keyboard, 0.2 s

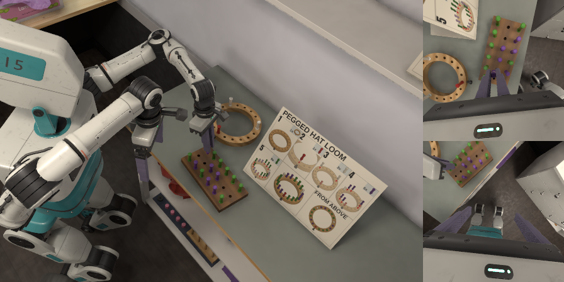R -106 862 598, 0 100 0, -19 0 -98, 128. L 70 1053 792, 14 99 -9, -54 0 -84, 14. Base. Camera 1178, 6 79 61, 100 -8 0

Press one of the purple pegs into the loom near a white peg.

L> d28 r18 w21 q3 x14
